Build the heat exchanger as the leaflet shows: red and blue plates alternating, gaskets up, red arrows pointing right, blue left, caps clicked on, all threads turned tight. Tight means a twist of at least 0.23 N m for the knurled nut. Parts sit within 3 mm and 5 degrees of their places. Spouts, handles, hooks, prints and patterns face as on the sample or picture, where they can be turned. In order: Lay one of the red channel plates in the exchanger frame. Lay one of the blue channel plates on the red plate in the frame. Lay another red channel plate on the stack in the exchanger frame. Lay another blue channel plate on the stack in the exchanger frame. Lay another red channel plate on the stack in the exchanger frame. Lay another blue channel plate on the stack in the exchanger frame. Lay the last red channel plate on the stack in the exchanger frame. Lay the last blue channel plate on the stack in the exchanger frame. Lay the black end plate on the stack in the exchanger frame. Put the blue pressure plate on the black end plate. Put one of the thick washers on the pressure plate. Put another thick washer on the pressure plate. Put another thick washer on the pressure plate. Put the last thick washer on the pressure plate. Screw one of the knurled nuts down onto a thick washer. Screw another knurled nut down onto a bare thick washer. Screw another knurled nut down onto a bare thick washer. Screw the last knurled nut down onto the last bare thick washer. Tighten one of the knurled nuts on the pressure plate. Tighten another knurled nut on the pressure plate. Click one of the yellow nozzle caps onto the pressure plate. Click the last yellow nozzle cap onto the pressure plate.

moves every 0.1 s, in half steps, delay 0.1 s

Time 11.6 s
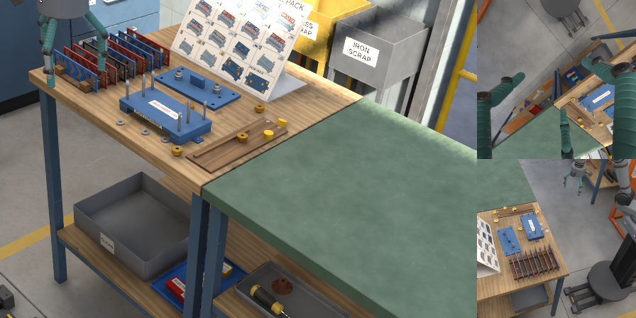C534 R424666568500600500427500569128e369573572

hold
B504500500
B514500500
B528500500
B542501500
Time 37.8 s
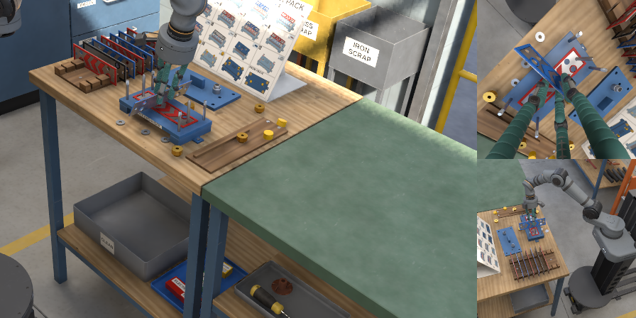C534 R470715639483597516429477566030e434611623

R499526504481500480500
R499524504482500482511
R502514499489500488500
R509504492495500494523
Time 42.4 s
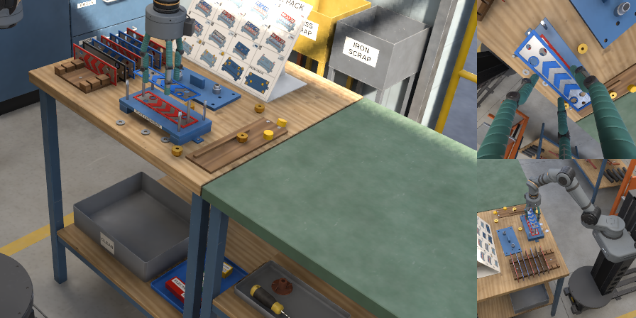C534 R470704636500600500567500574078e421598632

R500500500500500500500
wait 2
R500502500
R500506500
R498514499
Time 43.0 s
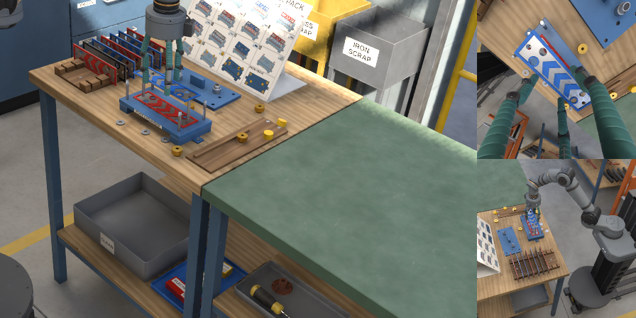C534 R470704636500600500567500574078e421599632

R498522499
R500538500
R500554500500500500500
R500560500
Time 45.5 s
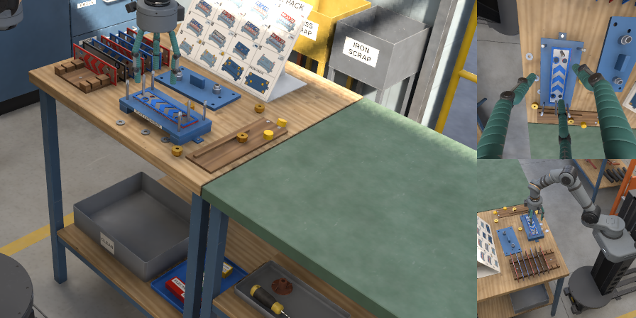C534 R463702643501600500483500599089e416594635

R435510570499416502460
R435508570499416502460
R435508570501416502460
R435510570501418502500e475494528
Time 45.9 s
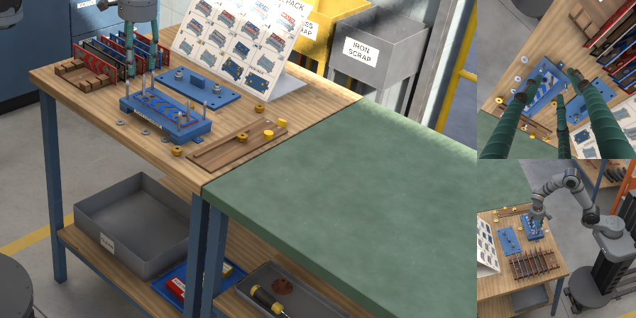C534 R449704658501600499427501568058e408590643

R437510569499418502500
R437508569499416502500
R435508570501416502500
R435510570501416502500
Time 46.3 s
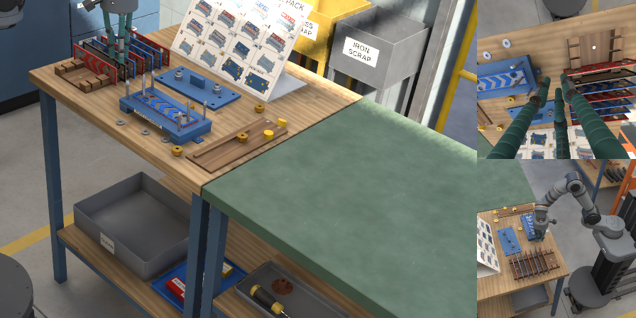C534 R435706673501600499401501511027e402589651

R438512567502418501500
R444514562500420500500
R453518551499432502500
R466520536501448502500
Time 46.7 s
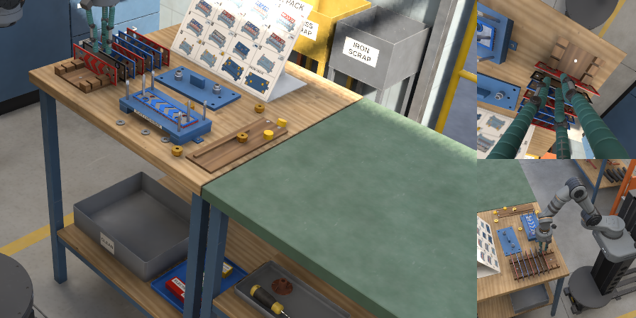C534 R423708686501600500410501457027e396590660

R482518520502466501500
R494512507502482501500
R499506502
R500502500
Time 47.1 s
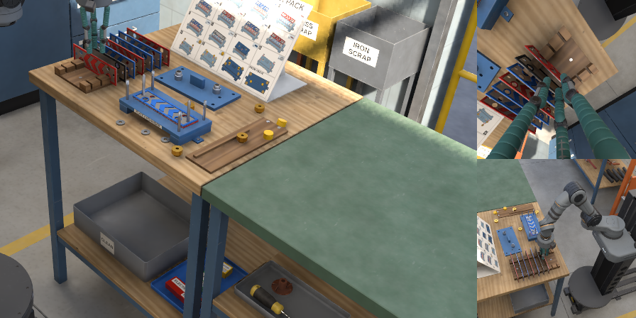C534 R416712693500600500431500427027e395591665

hold
hold
hold
R498506499
R498512501
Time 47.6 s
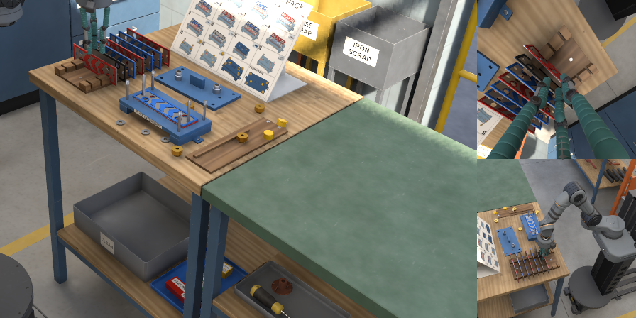C534 R416712693500600501431500427027e395592665

R496522501
R496530501
R498526501
R500518500
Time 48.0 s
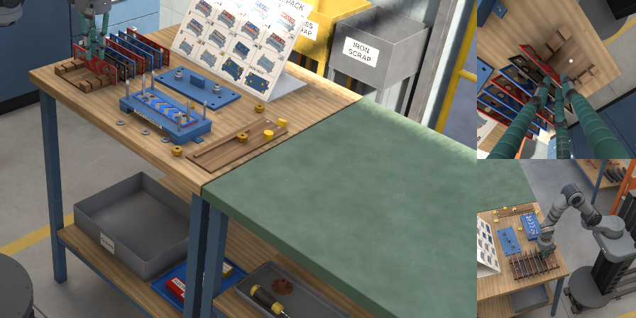C534 R415718693500600500431500427027e397594667

hold
R500502500
hold
R500500500500500500473
R500500500
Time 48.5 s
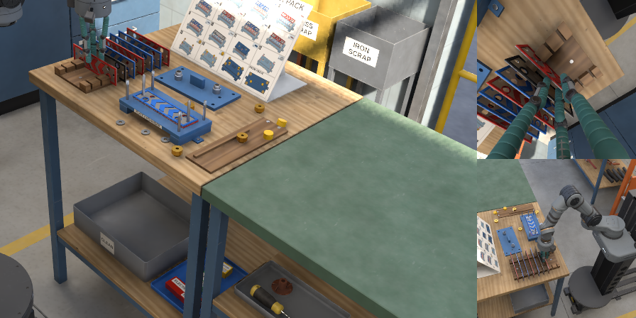C534 R415719693500600500431500427027e398595669

hold
hold
hold
hold
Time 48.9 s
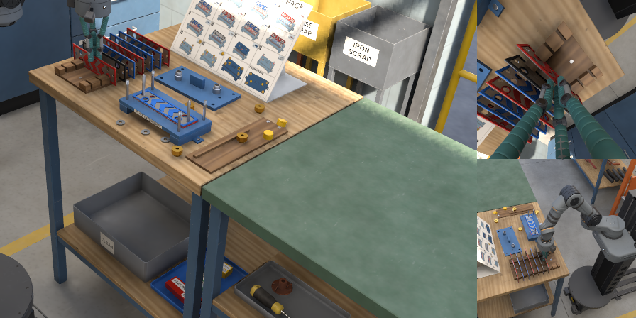C534 R415719693500600500431500427010e398595669

hold
hold
hold
hold
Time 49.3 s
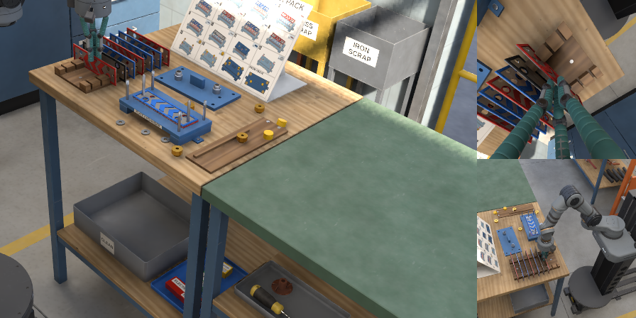C534 R415720693500600500431500427009e398595669

R500488500
R500474500
R502452499500502500500
R506436493499506502500
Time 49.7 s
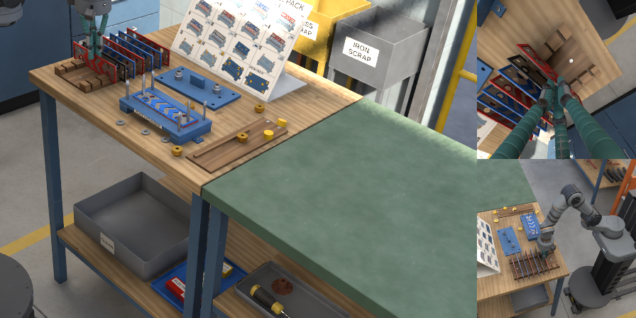C534 R415717693500600501431500427009e397594667

R521432479501518502500
R539440462503530505500
R560454441503548509500
R577468425505562512500
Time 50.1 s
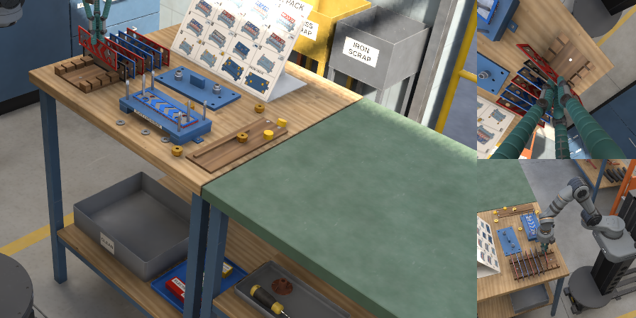C534 R420703689498600502422500437009e394587656

R586478415504568514500
R590482410504572516500
R590482408504574516500
R590482410502572515500
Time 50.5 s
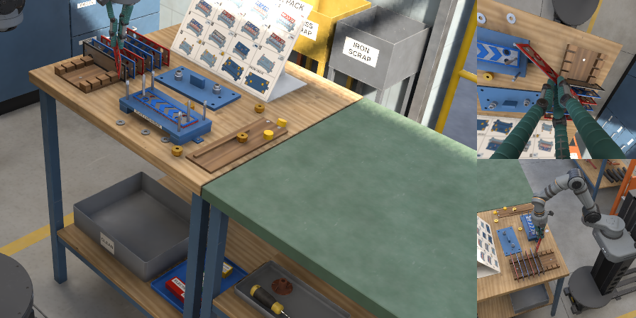C534 R435697674491599507403493475009e405589642

R590482410499570518500
R587484411496570520500
R581492418497566518500
R572504428497558516500
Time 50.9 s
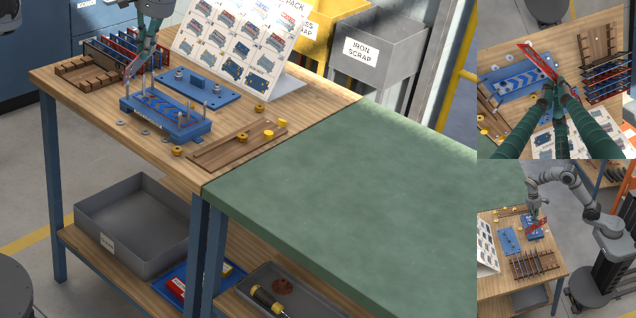C534 R458693652481597516410477536009e420596629

R554528447497542511500
R535550469498526508500
R517562486499512504500
R505560497
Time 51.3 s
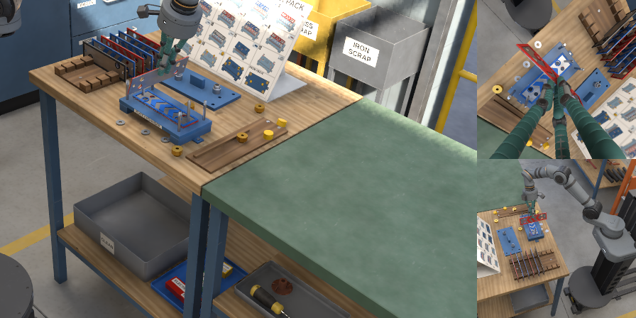C534 R470698639477595521430469564009e432608621

R499542502499500498500
R499524504
R499510502
hold
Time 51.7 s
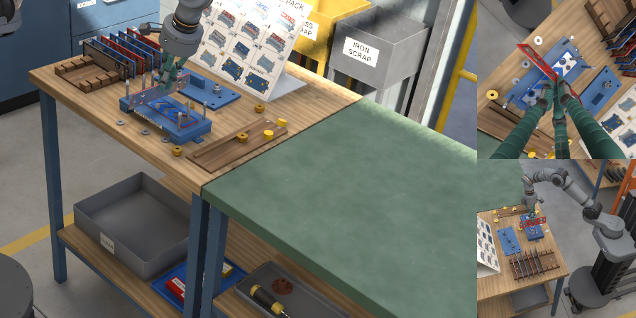C534 R471707639477595521431469565009e435612621

hold
R500498500
hold
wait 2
R500508500
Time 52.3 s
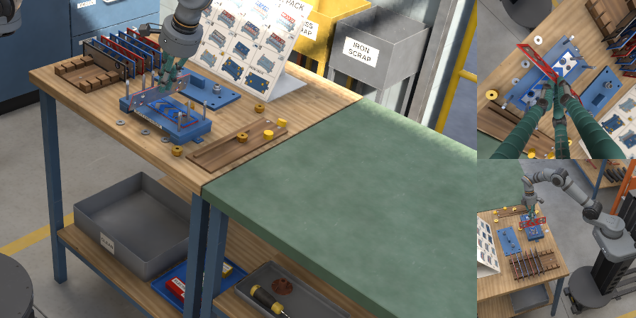C534 R471708639477595521431469565009e435613621

R499516502
R499518502
R500512500500500500521
R500506500
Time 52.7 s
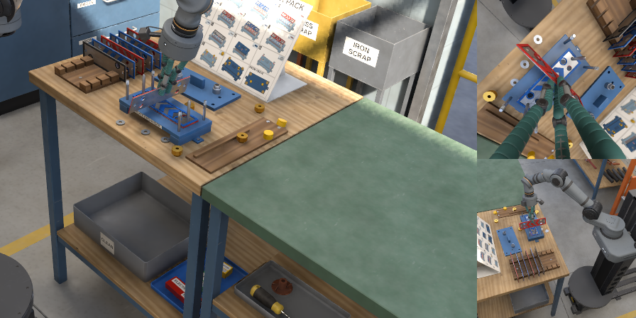C534 R471710639477595521431469565009e436614621

hold
hold
hold
hold
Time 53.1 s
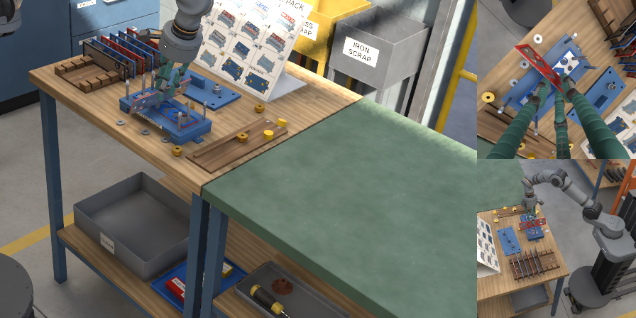C534 R471712639477595521431469565029e436614621

R500502500499500498500
R499512502492500491500
R497522503486500485500
R494526505481500480500
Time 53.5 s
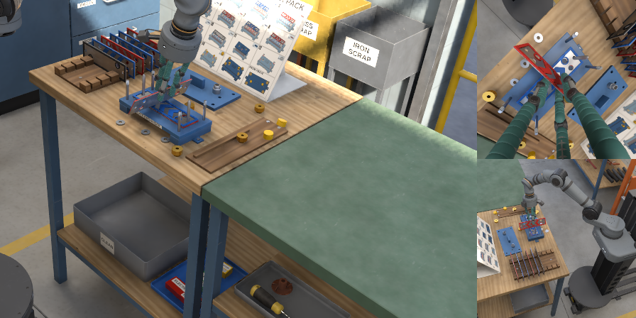C534 R471712639479596520430471565030e435613622

R497526503481500480500
R497524503481500480500
R498522501482500482511
R502514499489498488500
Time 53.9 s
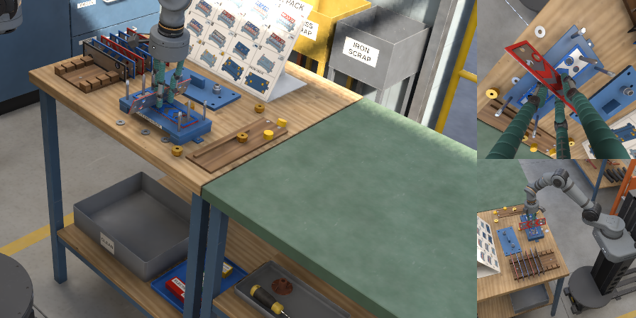C534 R470719640495600505427493568030e430607630

R511504493495498496523
R512502487
R512502487500500500523
R512502489
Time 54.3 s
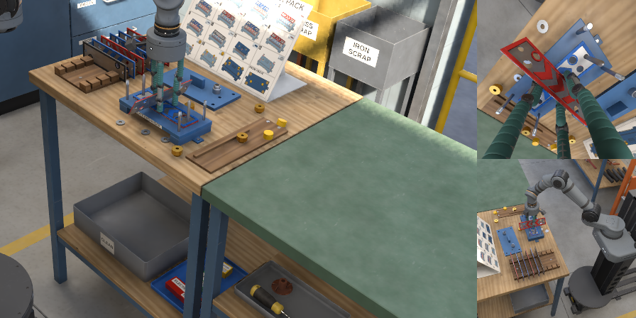C534 R471720639500600500427500568050e429607632

R511502491500500500517
R512502489
R510504486500500500515
R507502492
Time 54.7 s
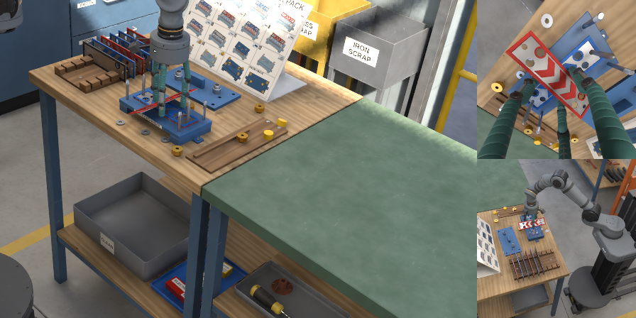C534 R474721636500600500427500568076e431608630

hold
hold
hold
R500500500500500500486
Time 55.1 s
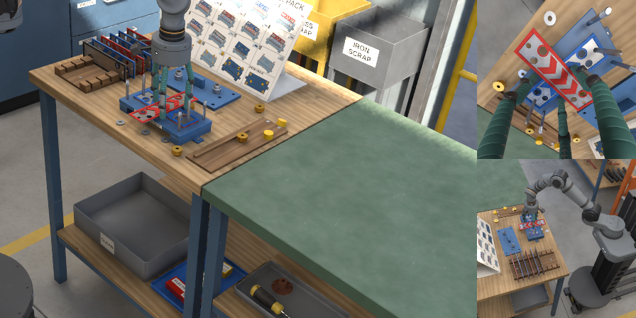C534 R474721635500600500427500568084e431609630

hold
hold
hold
hold
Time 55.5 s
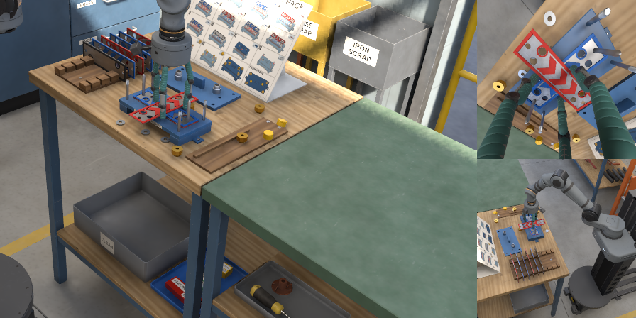C534 R474721635500600500427500568079e431608630

hold
hold
hold
R502490501500502500500
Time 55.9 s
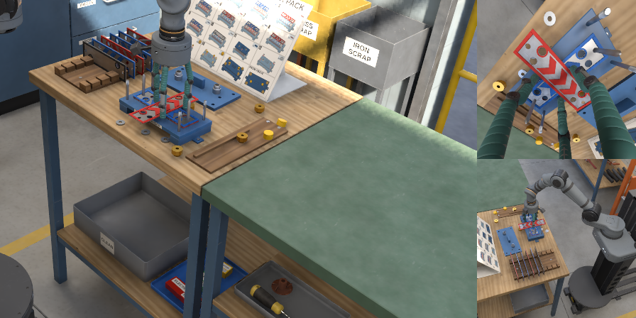C534 R474721635500600500427500568078e431608630

R502478501500506500500
R500462500500520500500
R498454499498534499500
R496454501498552499500
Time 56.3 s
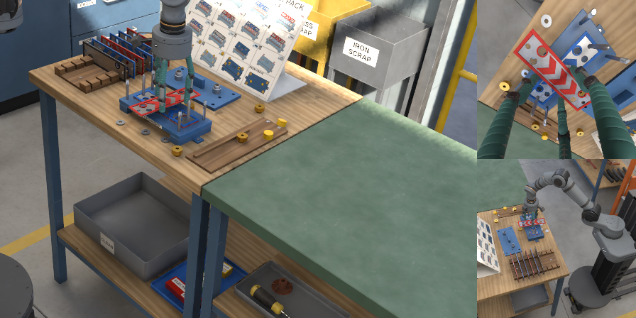C534 R475715635500600500435500576078e429606629

R494460500500566500500
R492470500500574500500
R492476500500580500500
R491478502500580500500
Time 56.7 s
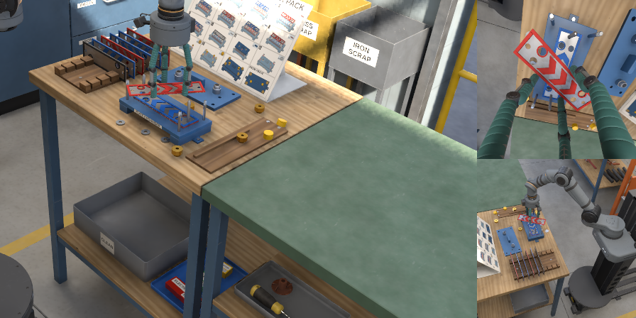C534 R473708635500600500473500596078e425601630

R491478502499580502500
R492482500500580500500
R494488500500576500500
R494496500500564500500
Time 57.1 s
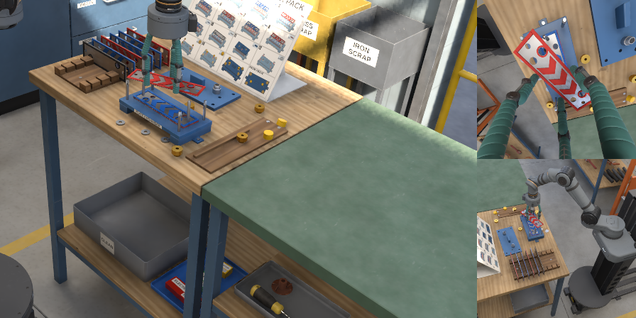C534 R471703635500600500534500594078e422599632

R496504499500548500500
R498508499500530500500
R498508499500516500500
hold
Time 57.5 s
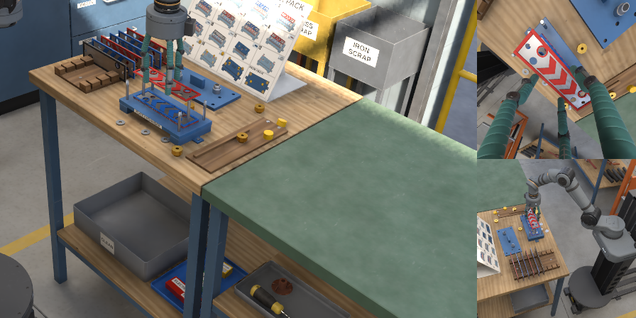C534 R471703635500600500566500575078e421599633

hold
R500500500
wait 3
R500502500
R502506501
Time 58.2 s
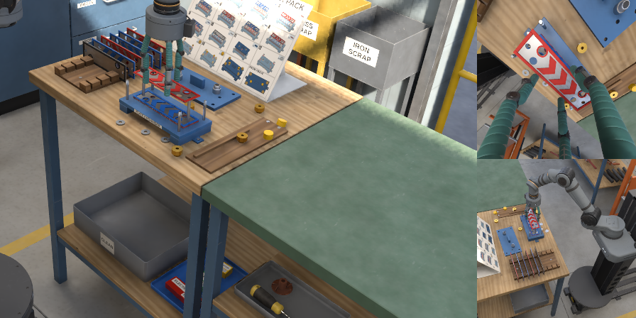C534 R470704635500600500568500573078e421599633

R502514501
R500522500
R500536500
R500550500
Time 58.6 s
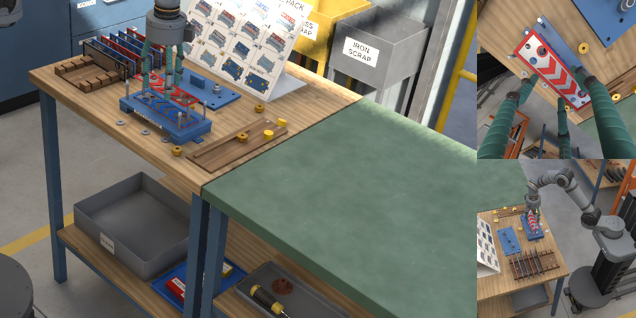C534 R471708635500600500568500573078e423601633

R499556502
R500550500
R500532500
R500516500500502500511
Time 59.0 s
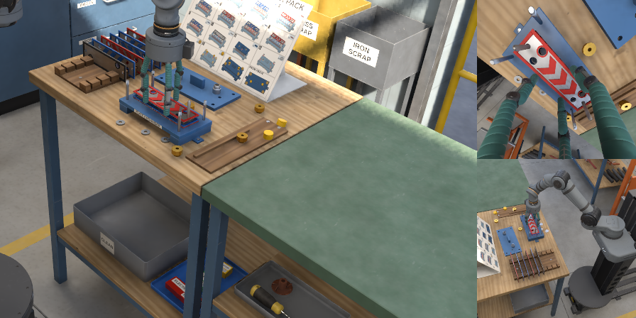C534 R471719635500600500568500573078e427606633

R500506500
R500502500498500499500
hold
hold
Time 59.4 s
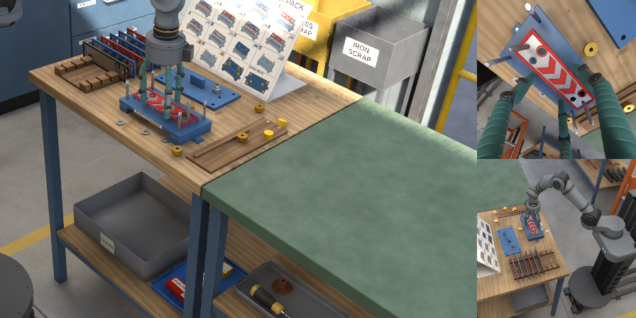C534 R471721635500600500569500573089e428607634

hold
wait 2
R500488500500490500500
R500472500500478500500
R500452500500460500500
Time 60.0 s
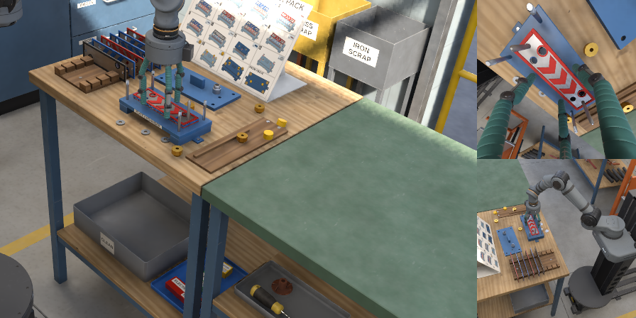C534 R471720635500600499566501575089e428607634

R499434502500444500500
R495430511502430501500
R487436523501422502500
R474458544499418502500
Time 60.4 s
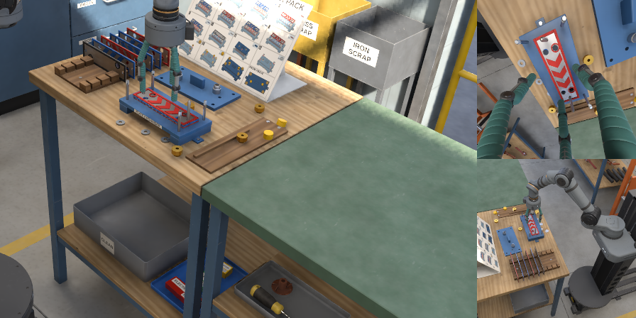C534 R470707636501600500531500595089e422599633

R463480562499416502460
R454498576499414502460
R450508583499416502460
R449510585500416500460
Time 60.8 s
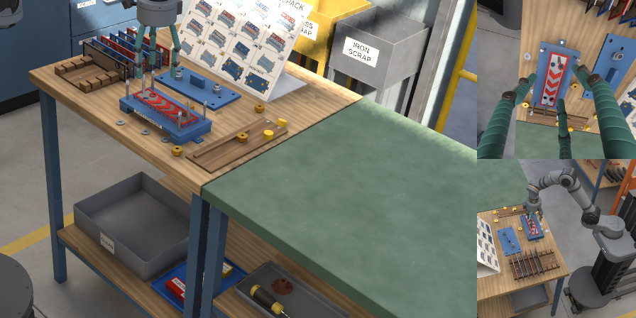C534 R462701649500600500468500595083e415594639

R449510585502416501460
R447510584501416502461
R449512585499416502500
R449510585500416500500
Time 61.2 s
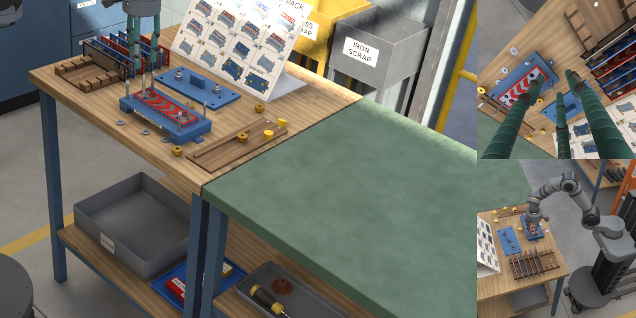C534 R451704667500600500417500556048e409593649

R449510585502418501500
R449510585501418502500
R449512585501416502500
R450514583502416501500
